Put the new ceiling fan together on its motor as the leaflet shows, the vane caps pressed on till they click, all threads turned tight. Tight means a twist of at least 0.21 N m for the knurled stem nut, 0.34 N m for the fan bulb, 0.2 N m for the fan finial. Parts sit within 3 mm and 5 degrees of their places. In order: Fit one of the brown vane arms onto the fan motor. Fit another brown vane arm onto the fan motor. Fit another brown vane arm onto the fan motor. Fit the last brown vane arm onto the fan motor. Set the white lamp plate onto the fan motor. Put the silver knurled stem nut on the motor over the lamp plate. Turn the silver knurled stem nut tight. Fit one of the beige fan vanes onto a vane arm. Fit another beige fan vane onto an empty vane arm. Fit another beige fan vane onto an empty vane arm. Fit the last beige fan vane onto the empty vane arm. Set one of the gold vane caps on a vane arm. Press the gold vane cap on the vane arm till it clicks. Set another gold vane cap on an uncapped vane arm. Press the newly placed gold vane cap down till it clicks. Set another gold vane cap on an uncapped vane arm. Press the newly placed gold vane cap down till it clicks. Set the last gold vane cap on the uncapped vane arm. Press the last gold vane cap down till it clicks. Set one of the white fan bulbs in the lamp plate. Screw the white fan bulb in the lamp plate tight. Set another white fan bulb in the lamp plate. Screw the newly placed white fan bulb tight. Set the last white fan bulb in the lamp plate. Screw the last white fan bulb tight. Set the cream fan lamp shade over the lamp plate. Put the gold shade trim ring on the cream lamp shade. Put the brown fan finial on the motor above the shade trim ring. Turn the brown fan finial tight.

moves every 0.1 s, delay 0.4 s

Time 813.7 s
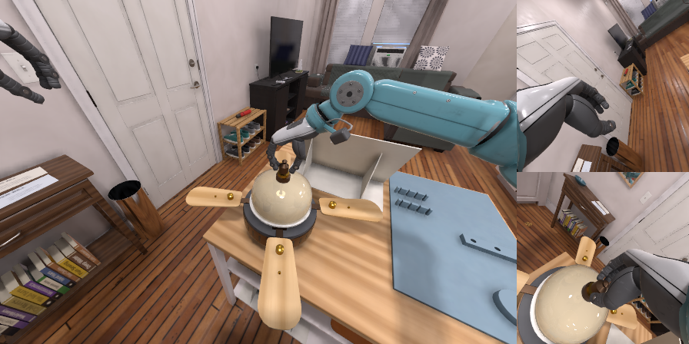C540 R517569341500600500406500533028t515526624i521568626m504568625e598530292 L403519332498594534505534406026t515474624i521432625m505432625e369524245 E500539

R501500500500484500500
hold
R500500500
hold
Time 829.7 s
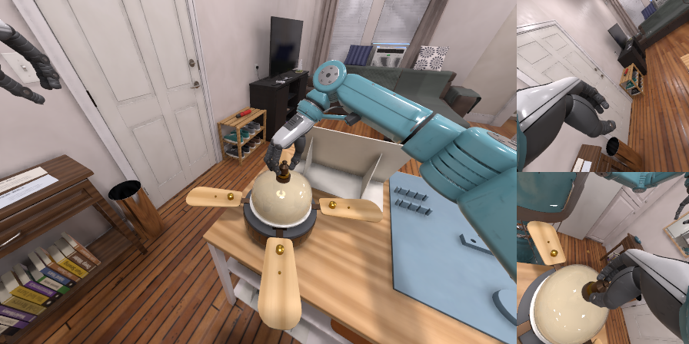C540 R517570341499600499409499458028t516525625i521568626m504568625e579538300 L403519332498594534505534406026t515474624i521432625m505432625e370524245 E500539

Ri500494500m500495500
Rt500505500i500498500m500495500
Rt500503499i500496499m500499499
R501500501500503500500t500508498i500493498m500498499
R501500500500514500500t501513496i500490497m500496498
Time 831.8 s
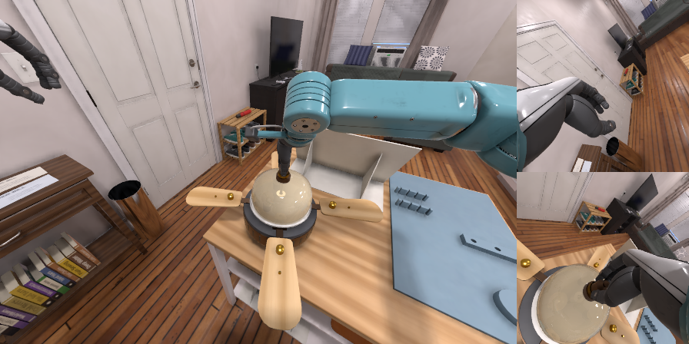C540 R517570341499600499530501595017t515531624i522563626m504563625e580521297 L403519332498594534505534406026t515474624i521432625m505432625e370524245 E500539

R500500499500515500500
R500500499500504500500
hold
hold
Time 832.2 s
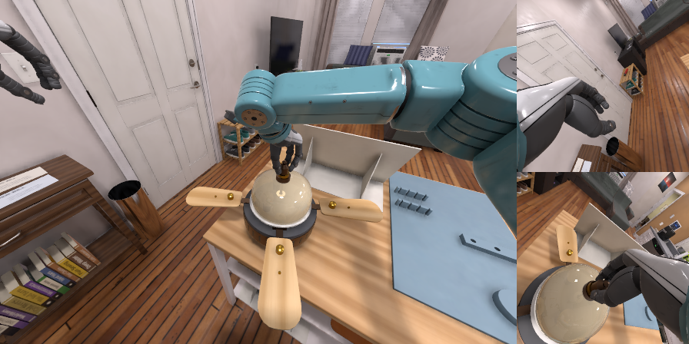C540 R517570342500600499581500558017t516530625i522563626m504563625e563515298 L403519332498594534505534406026t515474624i521432625m505432625e370524245 E500539

Rt500508498i499494498m500498499
R500500500500497500500t500501500i500499500m500499500
R500500500500486500500t500499500i500501500m500501500e513495497
R500500499500472501500t500498500i500502500m500502500
R500500499500458501500t500498500i500502500m500503500
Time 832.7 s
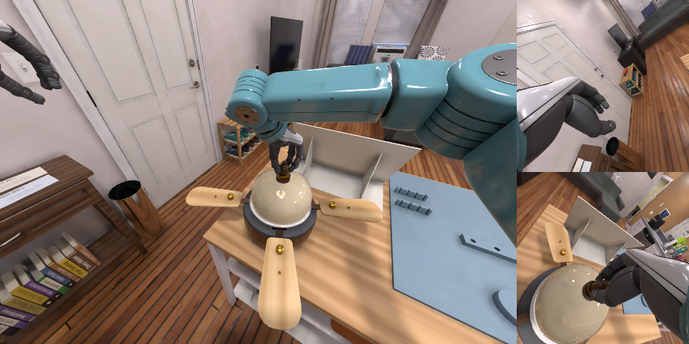C540 R517570341500600500584500555017t517531624i522563626m504563625e562515298 L403519332498594534505534406026t515474624i521432625m505432625e369524244 E500539

R500500500500448501500t499498500i500502500m500503500e548501492
R501500499500444500500t499496500i500505500m500504500
R500499499500444500500t499497500i500503499e549510488
R500500499500444501500t499498500
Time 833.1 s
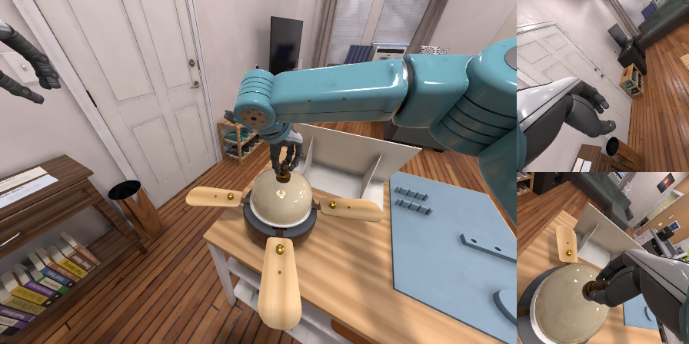C540 R517570341500600500565501576022t517528625i522565626m504564625e571513296 L403519332498594534505534406026t515474624i521432625m505432625e370524245 E500539

R501500500500444501500
R501500501500448501500
R501500501500451501500e517519496
R500500501500453501500
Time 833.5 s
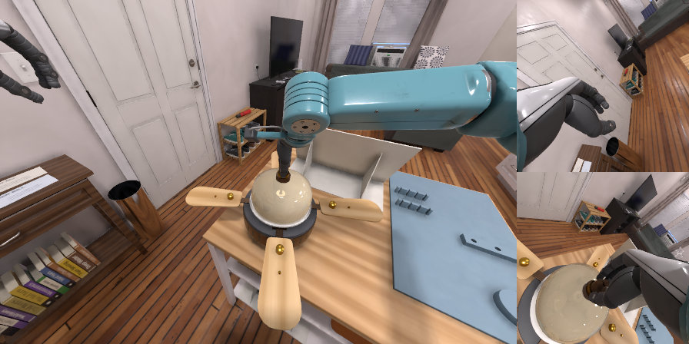C540 R517570341500600499490501599029t516525625i522569626m504568625e591518292 L403519332498594534505534406026t515474624i521432625m505432625e369524244 E500539

R500499501500453501500e497531508
R501499501500452500500e485537514
R501502501501448500500
R500502501501447500500
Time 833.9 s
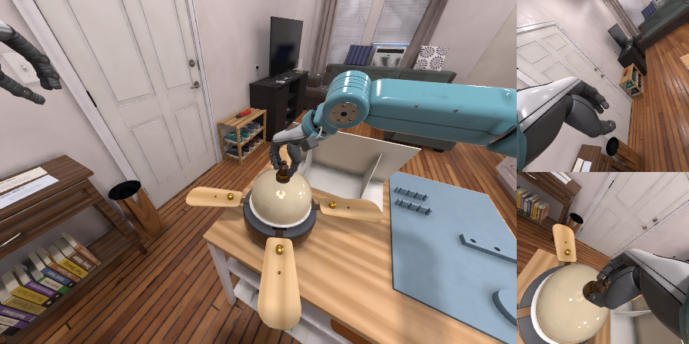C540 R517570341500600499424501565029t516525625i522569625m504569625e599526291 L403519332498594534505534406026t515474624i521432625m505432625e369524245 E500539

R500500500500454500500
R500499500500466500500
R500500500501482500500
R500500500501494500500
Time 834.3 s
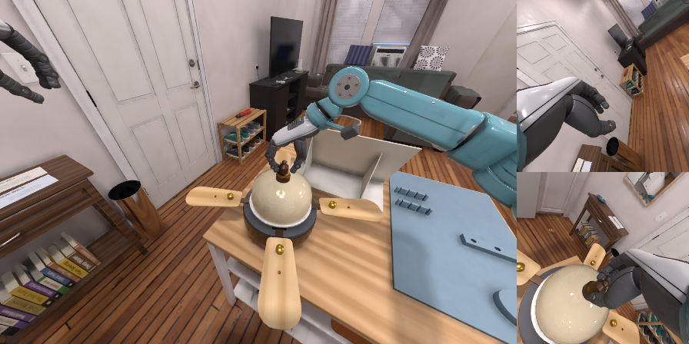C540 R517570341500600499400500499029t516525625i522569625m504569625e588538297 L403519332498594534505534406026t515474624i521432625m505432625e369524245 E500539

hold
hold
Rt499506500i500496500m500496500
Rt499507500i500495500m500495500
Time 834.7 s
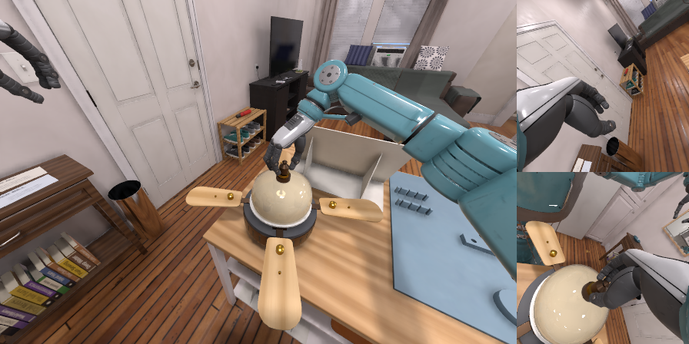C540 R517570341499600500409499459029t516525625i522569625m504569625e579538300 L403519332498594534505534406026t515474624i521432625m505432625e370524245 E500539

Rm500495500
Rt500506500i500495500m500494500
Rt500501500i499500500m500494500
R500501500500503499500t500506498i499497499m500499499
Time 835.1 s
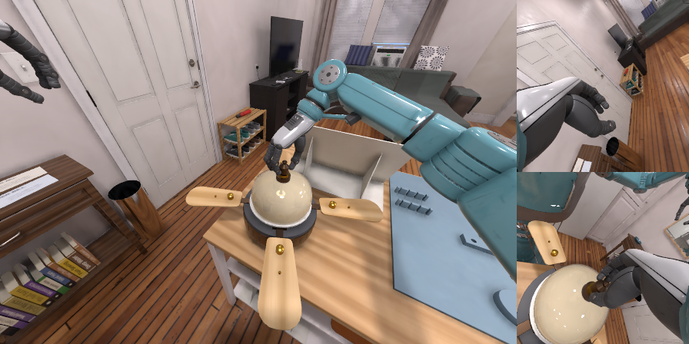C540 R517570341499600500409499458025t515527625i522567625m504567626e579538300 L403519332498594534505534406026t515474624i521432625m505432625e370524245 E500539

R500501500500514499500t501511496i499494498m500498498
R501501500500527500500t501514496i500492498e529499491
R501500500500541500500t501511497i500494498
R500500500500551500500i500493498
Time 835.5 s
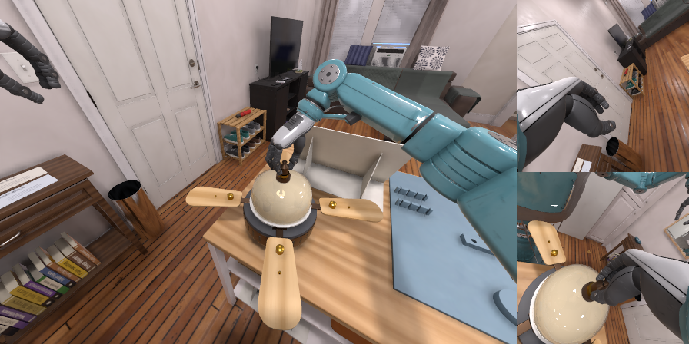C540 R517569341500600500408500460020t515529625i521565626m504563626e580538300 L403519332498594534505534406026t515474624i521432625m505432625e370524245 E500539

R499500500500553501500t502511497i499492498m501496499
R500500500500551501500t503513496i499491497e520481487
R500500500500549500500
R499500500500549500500m500496498
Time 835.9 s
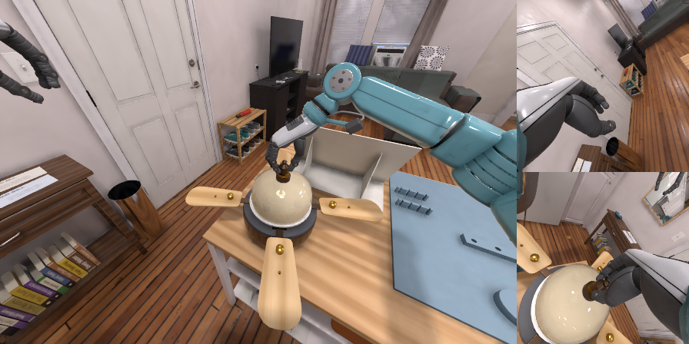C540 R517570341501600500401501514018t514531624i522565625m504563625e593536295 L403519332498594534505534406026t515474624i521432625m505432625e369524245 E500539

R499500500500551501500
R499500501500554501500
R499500501500556500500
R499500501500556500500
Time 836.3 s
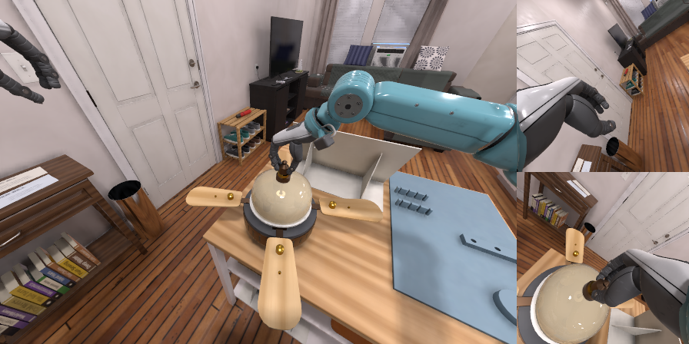C540 R517570341501600500435501576018t514532624i522565625m504563625e598529292 L403519332498594534505534406026t515474624i521432625m505432625e370524245 E500539

R500500501500556500500
R500500501500557500500e448486510
R500500501500553500500e450479503 Le500500500
R500500501500544499500e456478498
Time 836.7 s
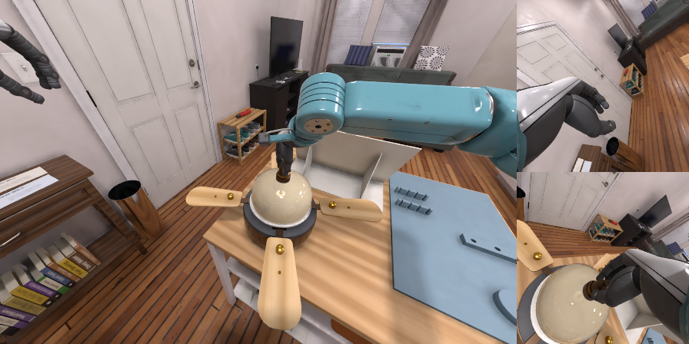C540 R517570341500600499510501600018t515531624i522565625m504563625e585523296 L403519332498594534505534406026t515474624i521432625m505432625e370524245 E500539

R500500500500531500500e469483496
R501499500500515500500
R501499500500504500500
hold
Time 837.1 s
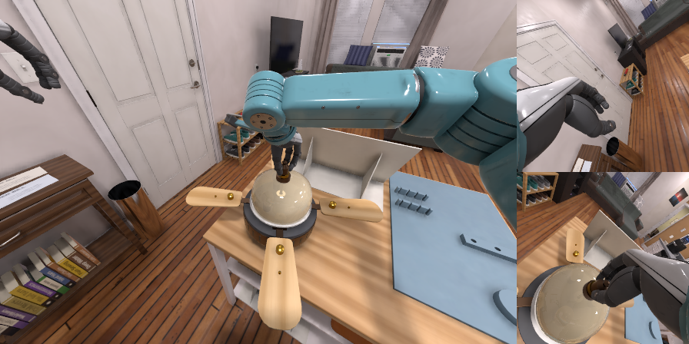C540 R517570341500600499575501566018t515531624i522565625m504563625e565516298 L403519332498594534505534406026t515474624i521432625m505432625e370524245 E500539

hold
Rt501508498i499495499m500499500
R500500500500497500500t500501500i500499500m500499500
R500500500500486500500t500499500i500501500m500501500
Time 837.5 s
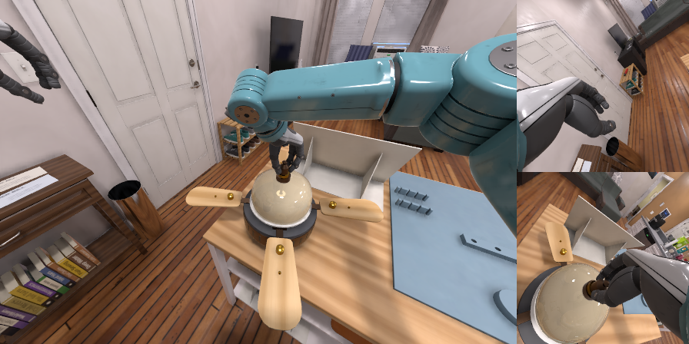C540 R517570341500600500584500555018t515531624i522565625m504562625e561513297 L403519332498594534505534406026t515474624i521432625m505432625e370524245 E500539

R501500500500472500500t500498500i500501500m500502500
R501500500500458501500t500498500i500502500m500503500
R500500500500448501500t500498500i500503500m500503500e547500492
R500500499500444500500t500498500i500502500
R500500499500444500500i500499500e549510488
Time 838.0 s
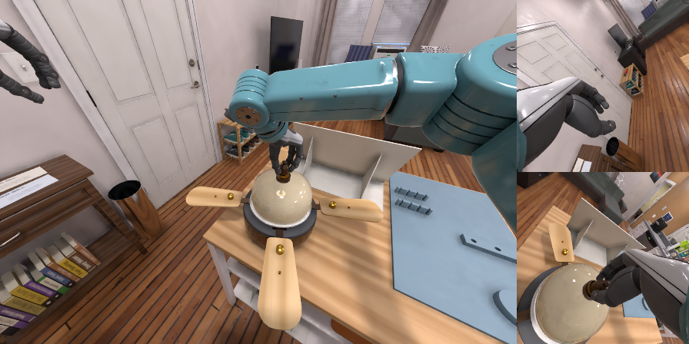C540 R517570341500600500575500566020t515529625i522566625m504563625e566513297 L403519332498594534505534406026t515474624i521432625m505432625e370524245 E500539

R501500499500444501500t500498500i500499500m500501500
R501500500500444501500m500501500
R501500500500447501500i500501500m500502500e529521492
R500500500500451501500
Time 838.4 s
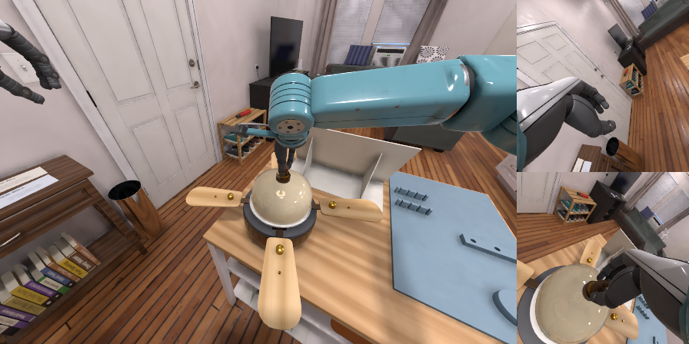C540 R517570341500600499510501599026t515527625i522568625m504566625e586515293 L403519332498594534505534406026t515474624i521432625m505432625e369524245 E500539

R500499501500453501500
R501500501500453501500e497532509
R501500501500452500500e486538514
R501501501500448500500
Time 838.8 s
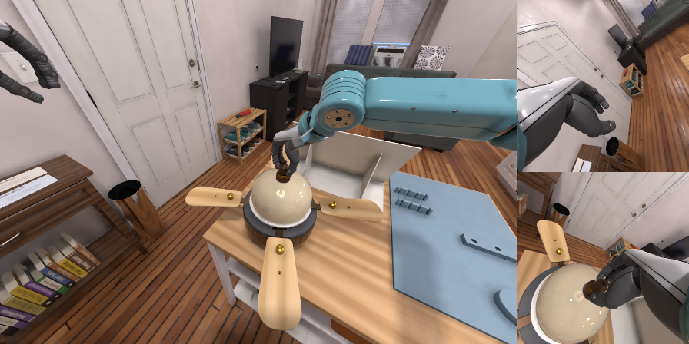C540 R517570341500600499437501577028t515525625i522568625m504568625e598523290 L403519332498594534505534406026t515474624i521432625m505432625e369524245 E500539

R500501500501447500500
R499500500501454501500
R500500500500465500500
R500500500500481500500
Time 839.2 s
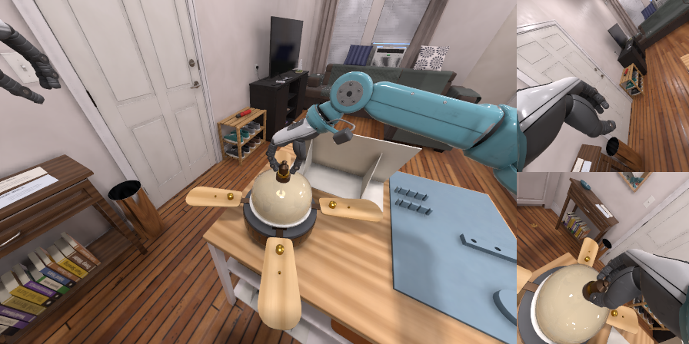C540 R517570341500600499402500519028t515525625i522568625m504569625e593536296 L403519332498594534505534406026t515474624i521432625m505432625e369524245 E500539

R500500500
hold
hold
Rt500505500i500497500m500497500
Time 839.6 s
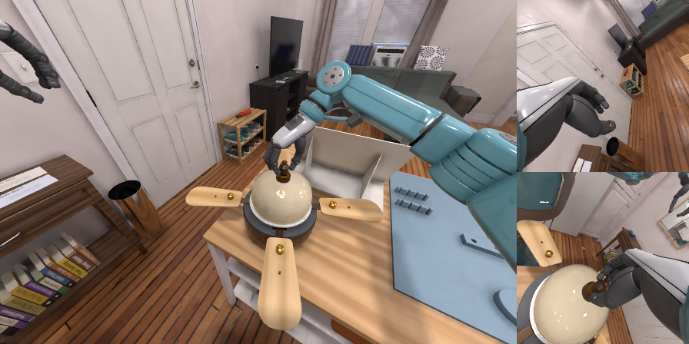C540 R517570341499600499407499463028t515525625i522568625m504569625e581538300 L403519332498594534505534406026t515474624i521432625m505432625e370524245 E500539

Rt500506500i500496500m500496500
Rt500506499i500495500m500496500
Rt500501499i500495500m500496500
Ri499500500m500496500
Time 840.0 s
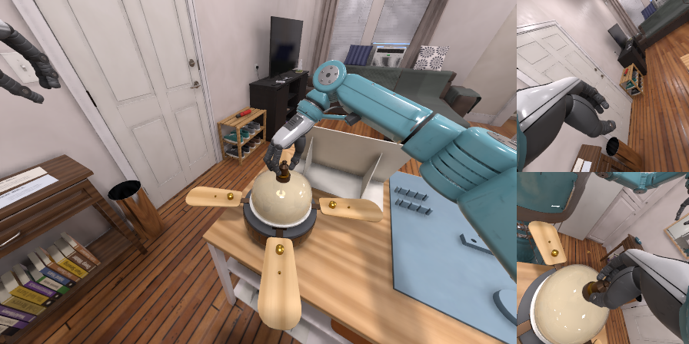C540 R517570341499600499409499458027t515526625i522568625m504568625e579538300 L403519332498594534505534406026t515474624i521432625m505432625e370524245 E500539

R500500500500503499500m500495500
R500500500500514499500t500504499i499497499m501500500e515499495
R500500500500528500500t501509498i500493498m500500499
R501500500500542500500t501511497i500492498m500499498e539496485
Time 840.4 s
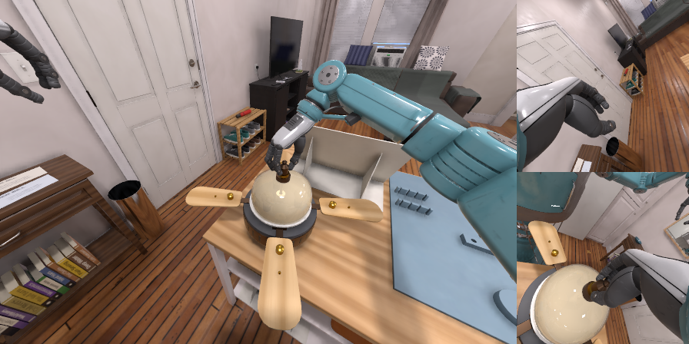C540 R517570341499600499409499458021t515528624i522564626m504564625e579538300 L403519332498594534505534406026t515474624i521432625m505432625e370524245 E500539

R501500500500550500500t502512497m500497498
R500500500500552500500i499492498m500495498
R500500500500551500500t502511498i499491498
R500500501500550500500e510477491
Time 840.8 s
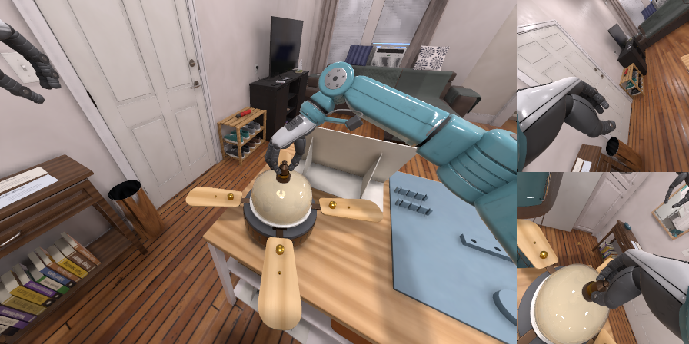C540 R517570341500600499401500486019t514529624i521564625m504564625e585538299 L403519332498594534505534406026t515474624i521432625m505432625e369524245 E500539

R500500501500549500500t502511497
R500500501500550500500e489484503
R500500501500554500500
R500500501500556500500
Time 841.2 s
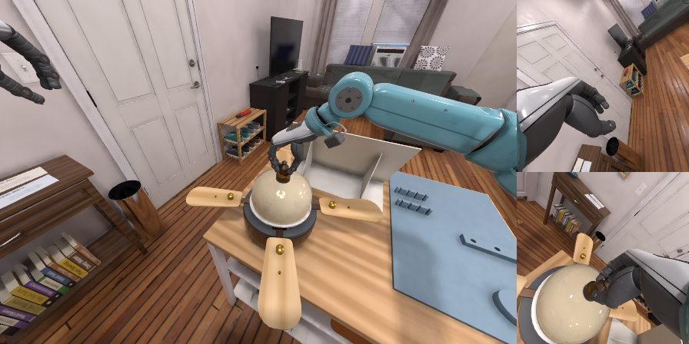C540 R517570341500600499423501564018t515531624i521563626m504564625e599530292 L403519332498594534505534406026t515474624i521432625m505432625e369524245 E500539

R500500501501557500500
R500500501500557500500e452487513
R500500500500557500500e449487510
R500500500500552499500e450483504 Le500500500
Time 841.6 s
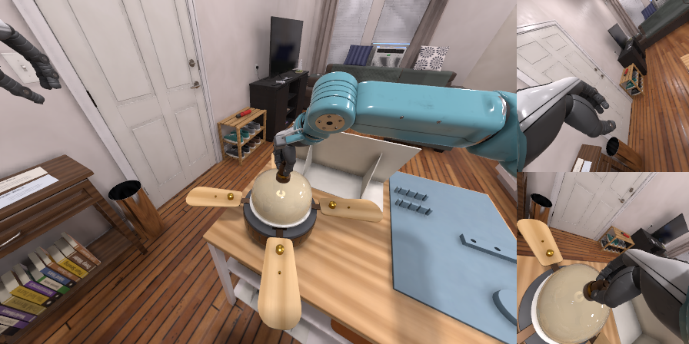C540 R517570341500600499489501599018t515531624i521563626m504564625e590524295 L403519332498594534505534406026t515474624i521432625m505432625e370524245 E500539

R501500500500544499500e456483500
R501500500500531499500e468485497
R501500500500515500500
hold
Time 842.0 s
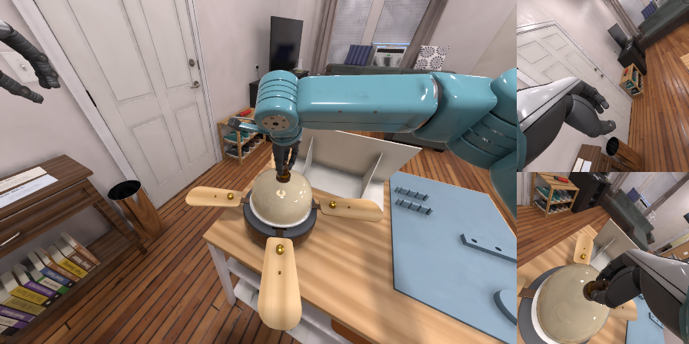C540 R516570341499600499564501576018t515530624i521563626m504563625e570518298 L403519332498594534505534406026t515474624i521432625m505432625e370524244 E500539

Rt500508498i500495498m501498499
R500500499t500509498i500494498
Rt500505499i500497499m500499500
Rt500501500i500499500m499499500
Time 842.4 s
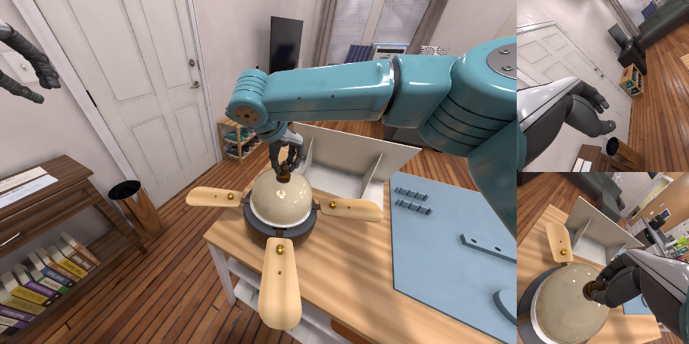C540 R517570341500600500584500555018t515530624i521563626m504563625e562514297 L403519332498594534505534406026t515474624i521432625m505432625e370524245 E500539

R500500500500493500500t500499500i499501500m499500500
R500500500500480500500t500498500i499501500m500501500
R501500499500466500500t500498500i500502500m500502500
R501500499500454500500t500498500i500502500m500503500
R500500499500447501500t500498500i500502500e548502491
R500500499500445501500
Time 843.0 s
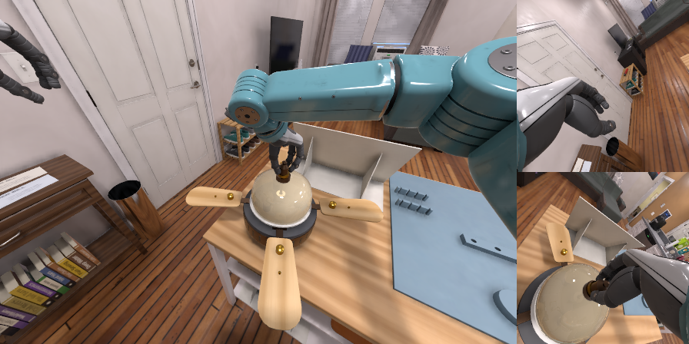C540 R517570341500600500581500558020t516529624i521564626m503564625e562514297 L403519332498594534505534406026t515474624i521432625m505432625e370524245 E500539

R500500500500444501500e548511487
R501500500500444500500i500502500m500501500
R501500500500446500500i500501500
R501500500500449501500m501501500
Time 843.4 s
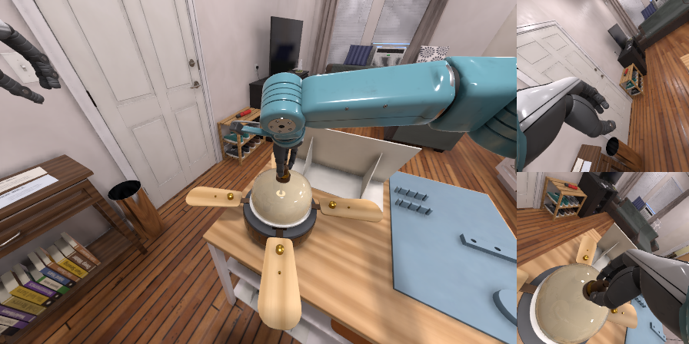C540 R517570341500600499522501597026t516526624i521567626m503567625e584515294 L403519332498594534505534406026t515474624i521432625m505432625e369524245 E500539

R501500501500452501500
R501500501500453501500
R500500501500453500500e492535511
R500500501500450500500
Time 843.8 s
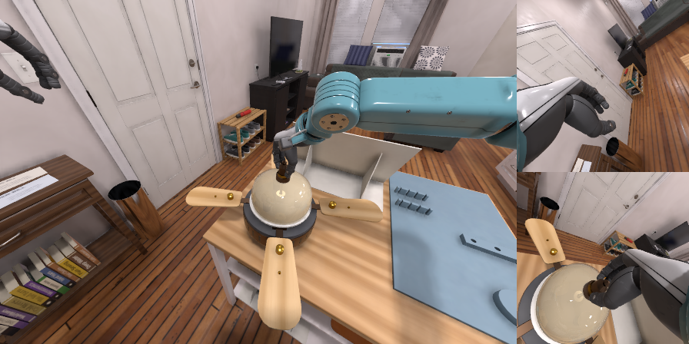C540 R517570341501600499445501584027t516526624i521568626m503568625e598523290 L403519332498594534505534406026t515474624i521432625m505432625e369524245 E500539

R501501501500447500500
R500500500501450501500
R500501500501457500500
R500500500501472500500
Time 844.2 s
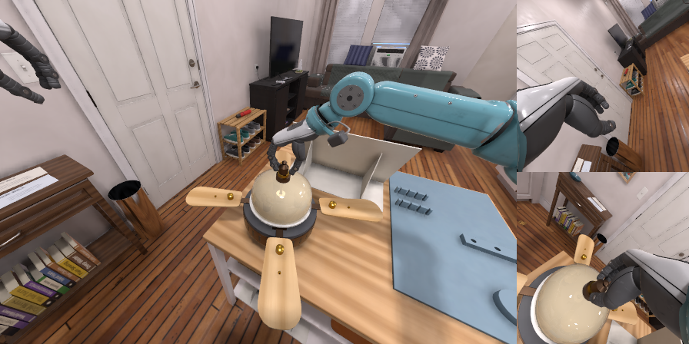C540 R517570341500600499404500529028t516526624i521568626m504568625e595535294 L403519332498594534505534406026t515474624i521432625m505432625e369524245 E500539

R500500500500488500500
R501500500500497499500
hold
Rt500501500i500498500
